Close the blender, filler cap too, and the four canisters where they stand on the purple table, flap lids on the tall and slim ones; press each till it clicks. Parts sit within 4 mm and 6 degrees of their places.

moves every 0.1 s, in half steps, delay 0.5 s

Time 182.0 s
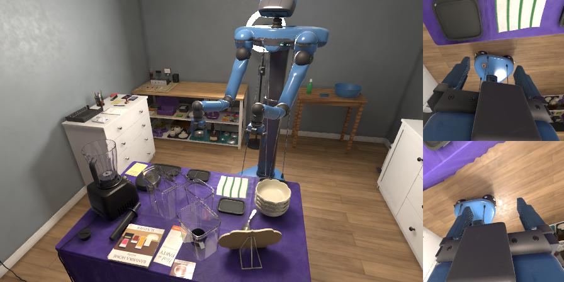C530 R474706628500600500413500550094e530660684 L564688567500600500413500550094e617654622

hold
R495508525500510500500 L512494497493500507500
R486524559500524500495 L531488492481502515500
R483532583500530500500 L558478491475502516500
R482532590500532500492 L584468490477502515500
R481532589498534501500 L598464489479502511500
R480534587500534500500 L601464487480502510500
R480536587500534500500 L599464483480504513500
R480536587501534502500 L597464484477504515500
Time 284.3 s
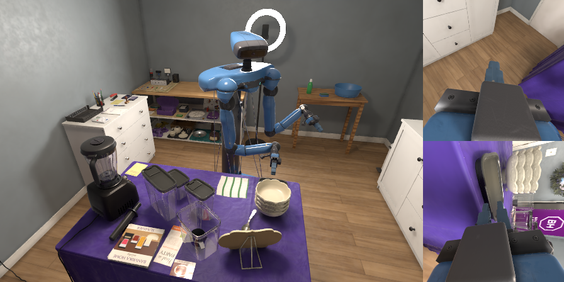C530 R598743564477531408493405470017e533734630 L710716658543548423413500451000e620734696

R493506473
R494502476
R496500484
hold
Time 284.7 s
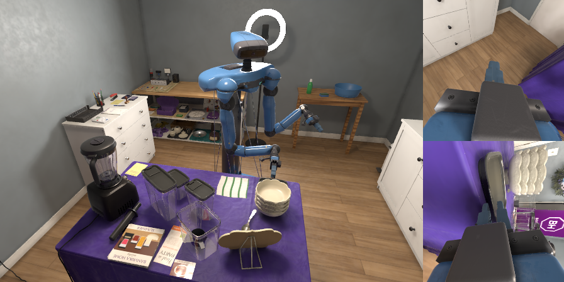C530 R597747559477531408493405470017e533734630 L710716658543548423413500451000e620734696

hold
R500500500500500500483
hold
hold
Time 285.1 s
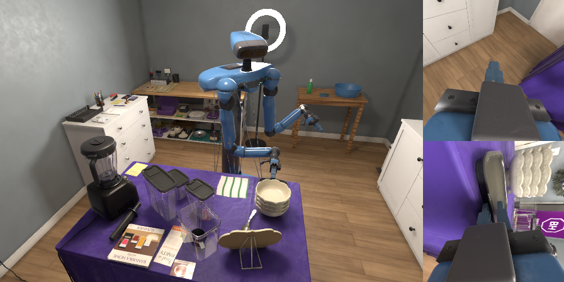C530 R596748554477531408493405470017e533734629 L710716658543548423413500451000e620734696

hold
hold
hold
hold
hold
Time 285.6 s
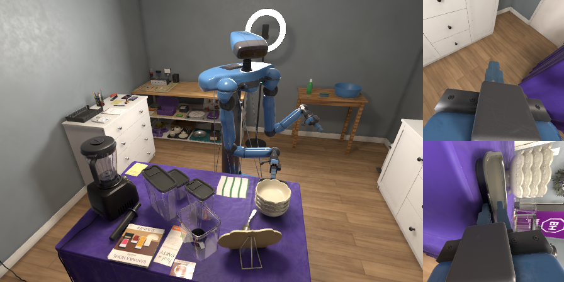C530 R596748554477531408493405470006e533734629 L710716658543548423413500451000e620734696

hold
hold
R499502502
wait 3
R499472502489500503500
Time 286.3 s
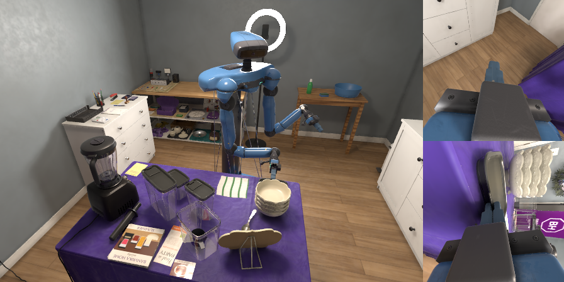C530 R596748554477530407493405471006e533734629 L710716658543548423413500451000e620734696

R499440502473500507500
R501412504466502510500
R502392507464504509500
R500378506473508507500
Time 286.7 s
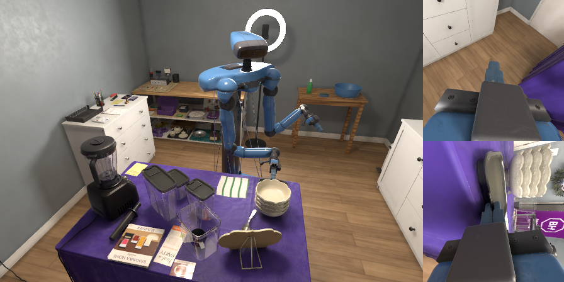C530 R596748554477530407493405471006e532734629 L710716658543548423413500451000e620734696

R496376501486512505500
R488378493494516500500
R476386481498518501500
R459404460498518501500
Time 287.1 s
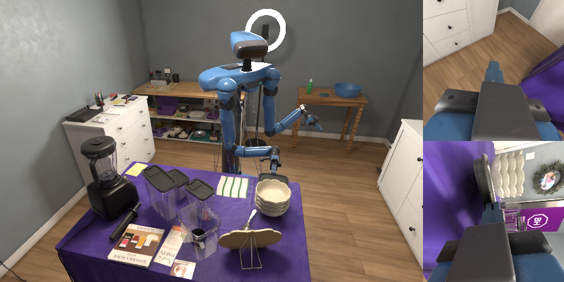C530 R596730555475507404499400493003e534734629 L710716658543548423413500451000e620734696

R441426441498518499500
R427454425498516499500
R419478416498514501500
R416492413499512502500
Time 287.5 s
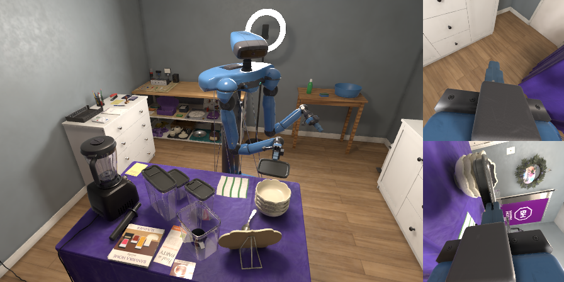C530 R592701552462501407500400499003e543732627 L710716658543548423413500451000e620734696

R414498413500512500500
R414500413500512500500
R416502411500512500500
R418502412498510499500
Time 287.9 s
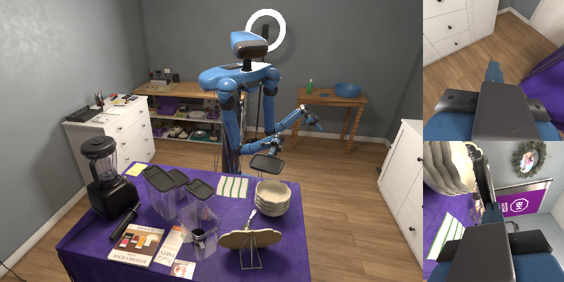C530 R576692535451500413501400500003e544732621 L710716658543548423413500451000e620734696

R416502411498510499500
R416502411500512500500
R416502411500512500500
R416502411500510500500
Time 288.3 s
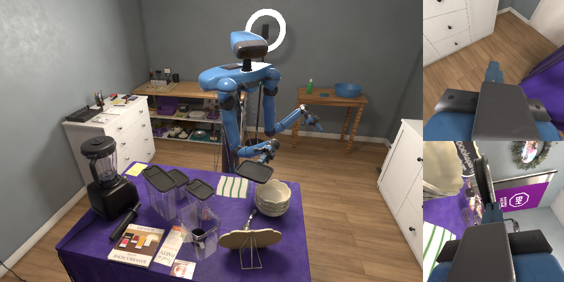C530 R557692515443500418500400499003e542731615 L710716658543548423413500451000e620734696

R416504411500510500500
R416504411500512500500
R416502411501512498500
R416502411501510498500
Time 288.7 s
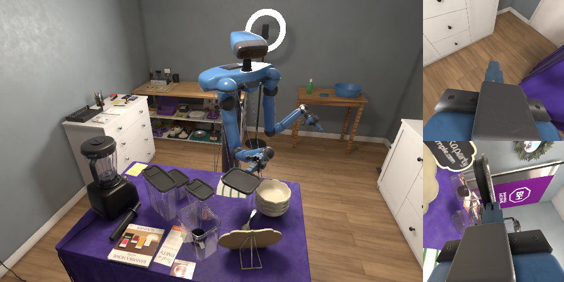C530 R541692498437500423501400500003e541729604 L710716658543548423413500451000e620734696

R418502412500510500500
R418502414500510500500
R421502417500510500500
R426504420501510498500
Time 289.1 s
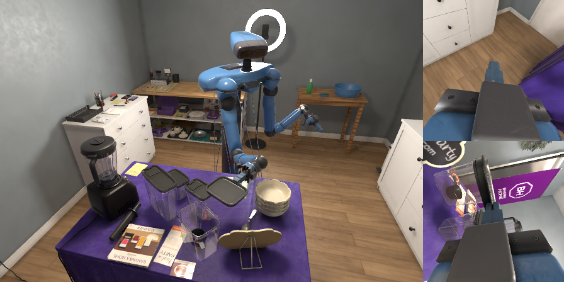C530 R520692475429500430500400500003e539723590 L710716658543548423413500451000e620734696

R434504429501508498500
R462502457
R489502487500500500500
hold
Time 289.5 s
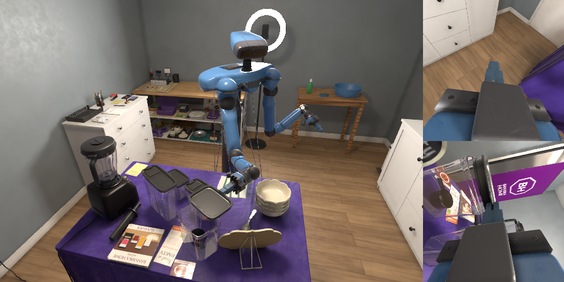C530 R504692459424500435501400500003e535713573 L710716658543548423413500451000e620734696

hold
hold
hold
R501502498
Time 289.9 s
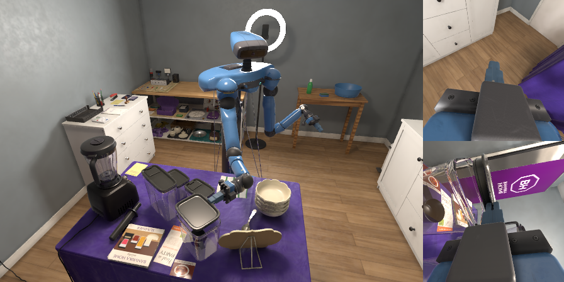C530 R495692449421500438500400499003e532704564 L710716658543548423413500451000e620734696

hold
hold
hold
R500516500
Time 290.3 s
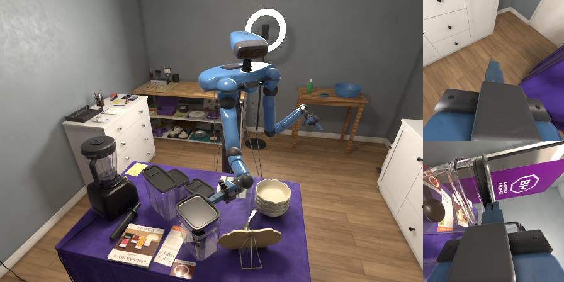C530 R495692449421500438500400499003e532704564 L710716658543548423413500451000e620734696

R501532498501498498500
R502534501503498495500
R500526500506500493510
R500514500503500495508
hold
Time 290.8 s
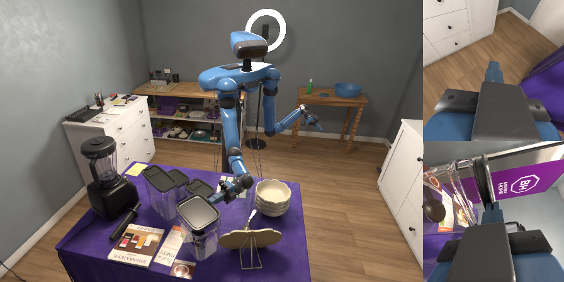C530 R495693449421500438500400499003e532704564 L710716658543548423413500451000e620734696

hold
hold
hold
R501500502
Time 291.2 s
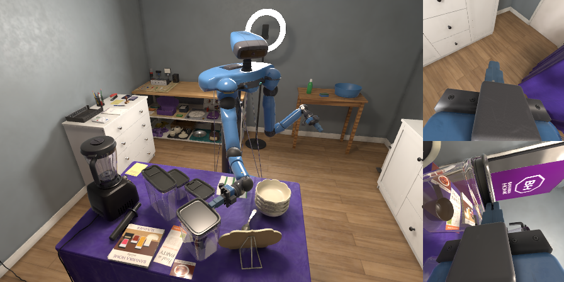C530 R495700448422505438497400496003e532704564 L710716658543548423413500451000e620734696

R509500506
R515500512
R519500515
R517500513
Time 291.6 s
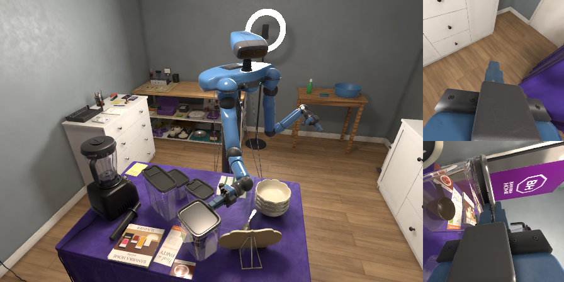C530 R495700448422505437496400497011e532704564 L710716658543548423413500451000e620734696

R511498507
hold
hold
hold
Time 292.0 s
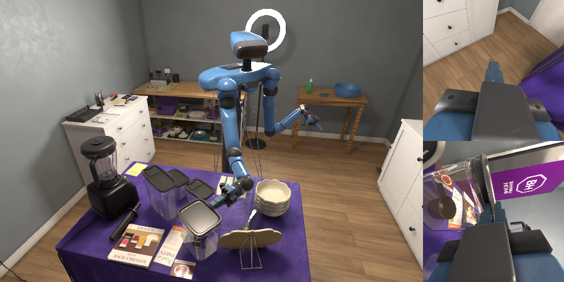C530 R497700450422505437496400496011e533706566 L710716658543548423413500451000e620734696

hold
R499498502
R499496502
hold
hold
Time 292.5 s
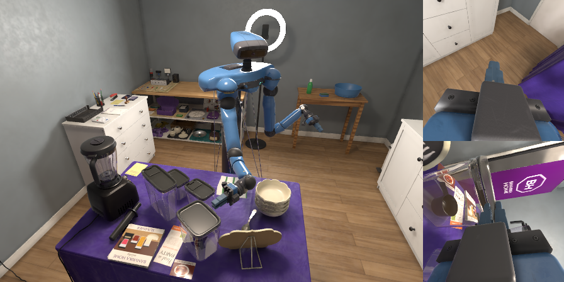C530 R499700452422505437496400496011e534707567 L710716658543548423413500451000e620734696

hold
R493482496507502489489
R483466487516502479500
R461474469519500476500
R438498452521500475500
R428508445522500473500
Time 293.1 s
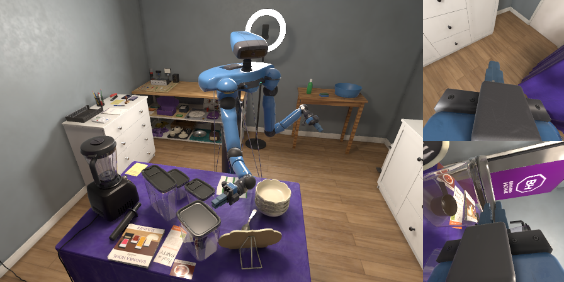C530 R499699452422505437496400496011e534707567 L710716658543548423413500451000e620734696

R433512447519500474500
R459522468513500483500
R484528490506500491500
R499532498
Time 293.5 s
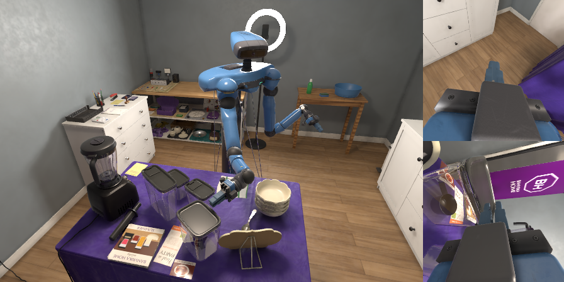C530 R491695445424526441480404483000e530697558 L710716658543548423413500451000e620734696

R501530498
R500540500
R498550499
R498550499
